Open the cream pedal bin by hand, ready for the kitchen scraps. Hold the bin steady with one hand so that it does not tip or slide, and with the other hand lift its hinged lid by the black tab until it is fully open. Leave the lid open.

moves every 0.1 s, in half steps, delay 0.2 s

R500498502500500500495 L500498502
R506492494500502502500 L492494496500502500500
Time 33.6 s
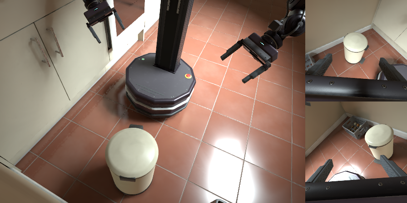C552 R462617431555557439416535457110e418525529 L576606373428562469458496591110e640494430

R514484482500508506484 L478490484500506498500
R526470464502514510500 L460484472498512498500
R537458450504518512477 L448480459498516498500
R543452440502520514500 L441478451500516496500
R545450441502522516489 L439476449500516496500
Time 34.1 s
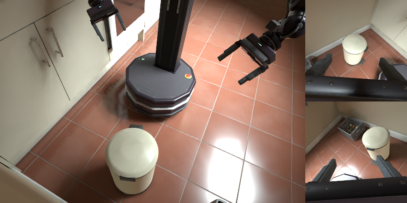C552 R467611424545561435411530466083e419527530 L568603366426563475465497594110e638498428

R543450440504522516500 L439474451500518496500
R543450442504522516489 L439474453498518496500
R545450443502522516500 L439474453498518496500
R543450444502522516489 L439476453500518496500
R543450442502522516500 L439474451500518496500
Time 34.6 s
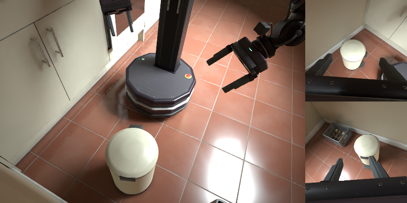C552 R481596405519569430402515488054e428537523 L550596351425566488483499599110e630508420

R543450442504522516493 L439474451498518496500
R539454450504520514500 L444476457498516496500
R532462460502516510497 L454480465498514496500
R522472472500512508500e509502428 L466484476500510498500
R516478482500508506500e499494438 L474486484500506498500
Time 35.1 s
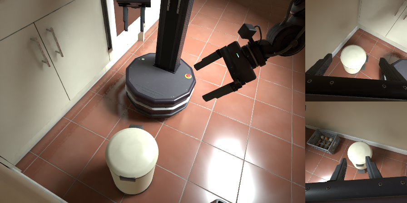C552 R491585391498572430400503506040e440546505 L536591339426568499498500600110e614513406

R508486490500504504500e498494458 L484492492
R504494498500502502500 L494496500
hold
hold
hold
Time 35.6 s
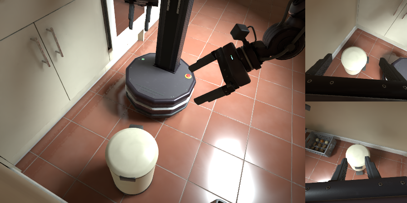C552 R493583389494572431400500509040e439545495 L533590337427568500500500600110e610513402

hold
R498498502 L498498502500502500500
R498498504 L498496504
hold
hold
hold
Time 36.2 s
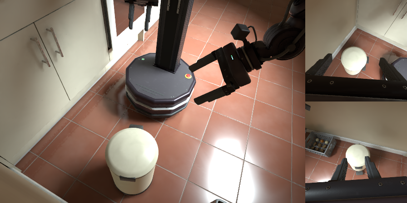C552 R493583389494572431400500509040e439545496 L533590337427568501501500600110e609513402

hold
R500504502e504508500 L500504504e496510500
R500512502e504516500 L500512504e496518500
R498520504e504524500 L500520504e496524498
R498526502e502530500 L498524502e496528498
R500532502e502536498 L498530502e496534498
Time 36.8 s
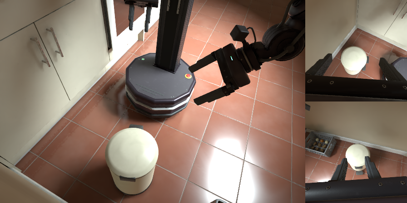C552 R493585389494572431400500509040e439548496 L533593337427568501501500600110e609516402

R500536502e502540498 L500536502e496540498
R500542504e504544500 L500542504e496544498
R500548504e504544500 L500548504e494546498
R500552502e504544500 L498550504e492548498
R498548502e504544500 L498546502e492546498
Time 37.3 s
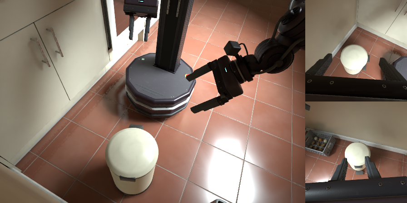C552 R493597389494572431400500509040e439558496 L533604337427568501501500600110e609527402

R498542502e504544500 L498540502e496544498
R500540502e504544500 L500540502e496544498
R500540502e504544498 L500540502e496544498
R500542502e502544500 L498540504e496544498
R500542502e502544500 L498540502e496544498
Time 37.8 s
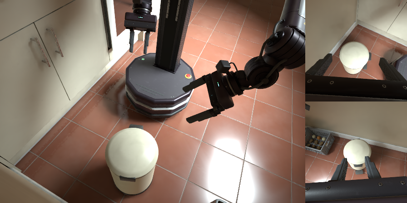C552 R493609389494572431400500509040e439570496 L533616337427568501501500600110e609539402

R500542504e502544500 L500542502e496544498
R500542504e502544500 L500542504e496544498
R500540502e504544500 L500538502e498544500
R498540502e504544500 L500540502e496544498
R500540502e502544500 L500540502e498542498
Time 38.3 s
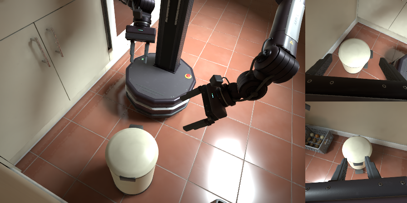C552 R493622389494572431400500509040e439582496 L533629337427568501501500600110e609551402

R500542502e502544498 L498540502e496544498
R500544502e504544498 L498542502e496546500
R500542502e504544500 L500542504e496544500
R500542502e504542500 L500542502e496542498
R500540502e502542500 L500538502e496542498
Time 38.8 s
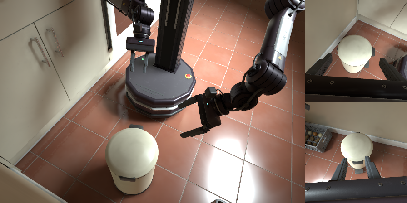C552 R493633389494572431400500509040e439594496 L533640337427568501501500600110e609563402

R500540502e502542500 L498540502e496544500
R498538502e502542500 L500538502e498542500
R498540502e502542500 L500540504e498542498
R500538502e502542500 L500538502e498542500
R500538502e504542498 L498538502e498542498
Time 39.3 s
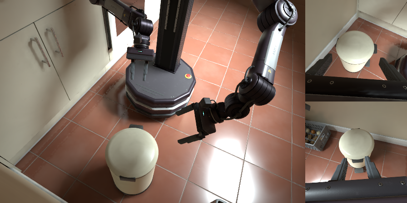C552 R493644389494572431400500509040e439606496 L533651337427568501501500600110e609575402

R500540502e504542500 L498538502e498542498
R500544502e504542500 L500540502e496544498
R500542502e502542500 L500540502e496544500
R500540502e502542500 L500542502e496544500
R500536502e502542500 L500538502e498540498
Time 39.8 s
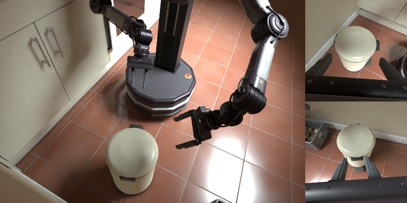C552 R493657389494572431400500509040e439617496 L533664337427568501501500600110e609586402

R500538502e502542500 L500538502e498540498
R500542502e502542500 L500538502e498542500
R500540502e502542500 L498538502e498544500
R500538502e502542500 L498538502e498544500
R498538502e502542500 L500538502e498542500
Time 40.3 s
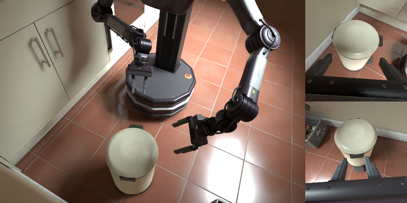C552 R493667389494572431400500509040e439629496 L533674337427568501501500600110e609598402

R498534500e502542500 L500532502e500540500
R500526502e502538498 L500524502e502536500
R500518502e502528498 L500518502e500526500
R500512502e502516500 L500512502e498514498
R500506502 L500506502
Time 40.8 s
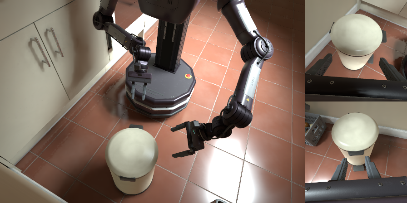C552 R493677389494572431400500509040e439639496 L533684337427568501501500600110e609608402

hold
hold
hold
hold
R500504500 L500504502
R500516500e504518500 L500514502e498518500
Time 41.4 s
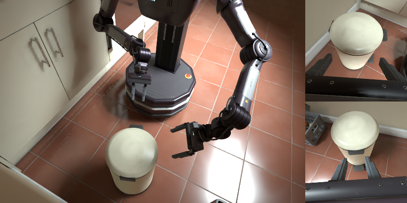C552 R493677389494572431400500509040e439640496 L533685337427568501501500600110e609608402

R500530502e502534500 L498528502e498534500
R500542502e502542500 L498540502e498544500
R500548500e502542500 L500548500e494546498
R500548502e502544500 L500548500e494546498
R500544502e502544500 L498544502e496546498
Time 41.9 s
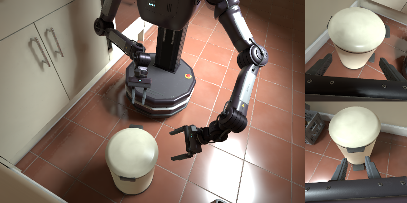C552 R493688389494572431400500509040e439648496 L533695337427568501501500600110e609617402

R500544502e502544500 L500542502e498544500
R500544502e504544500 L500542502e498544500
R500542502e504544500 L500540500e498544500
R500540500e502544500 L500540500e498544500
R498540500e502544500 L500542502e498544500
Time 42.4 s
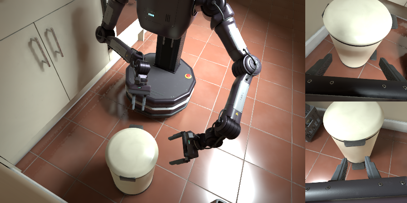C552 R493699389494572431400500509040e439660496 L533706337427568501501500600110e609629402

R498536500e502542500 L500536502e500542500
R500526502e500538498 L500524502e504536500
Re500522498
R500502502 L500500502
L500498500
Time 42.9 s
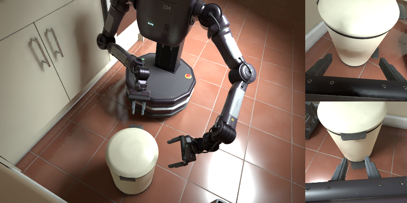C552 R493708389494572431400500509040e439670495 L533715337427568501501500600110e610638402

hold
hold
L480518502
L462536502
L450544499
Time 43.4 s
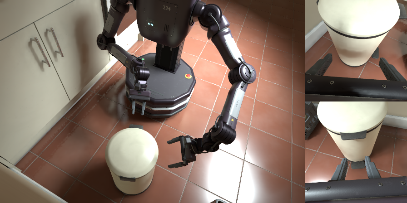C552 R493707389494572431400500509040e439670496 L531716337427568501501500600110e608639401

L450540497498500500500
L456530501e462510488
L466516502e474502490
L478506500
L486500500
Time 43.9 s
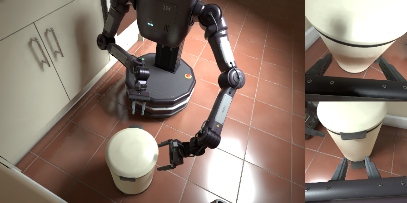C552 R493708389494572431400500509040e439670496 L519726337427568501501500600110e597643398

L494498502
L498498502
hold
hold
hold
L498498502
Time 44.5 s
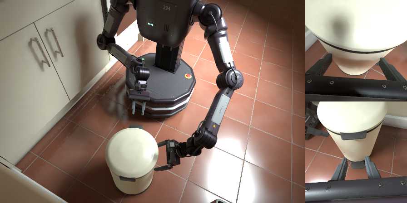C552 R493708389494572431400500509040e439670496 L517726337427568500500500600110e596643398

L496498502
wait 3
R500514484 L496498504
R498530464
R499540452
R499540450
R499528452500502500500
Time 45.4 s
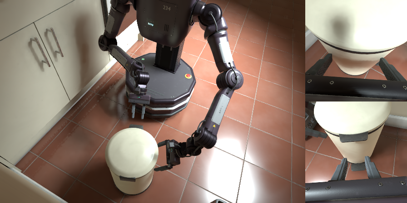C552 R493714383494572431400500509040e443671493 L517726337427568500500500600110e596643398

R496514458
R498498470
R498484480
R498474492e508502498
R500466498
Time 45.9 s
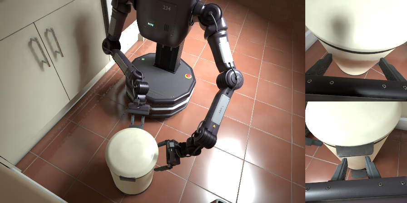C552 R492716372493572431400500510040e448671486 L517726337427568500500500600110e596643398

R500454500
R498438496496500500500
R498424492
R498412486
R498406476496500500500e500490470
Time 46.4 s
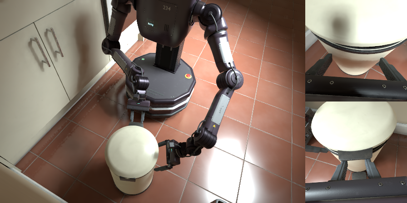C552 R492700371493571430400500510040e447671485 L517726337427568500500500600110e596643398

R496406470e508490464
R494408462496500500500e522492460
R495412454
R495416448496500500500
R495422444
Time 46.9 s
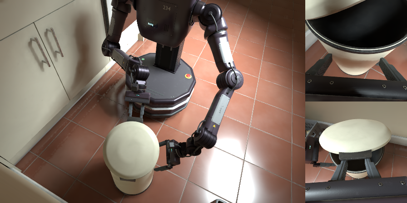C552 R491678362493569428400500509040e451668476 L517726337427568500500500600110e596643398

R493426436496500500500
R493430430494500500500
R493438426492500500500
R493444422492500500500e509452438
R491450418492500500500
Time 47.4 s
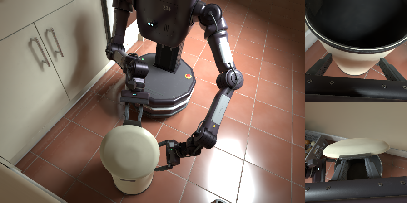C552 R489658341493566425400500509040e459661460 L517726337427568500500500600110e596643398

R491456414490500500500
R493466412490500502500e507432442
R491472412492500502500e507424444
R491478418492500500500e509424450
R491486430e514428458
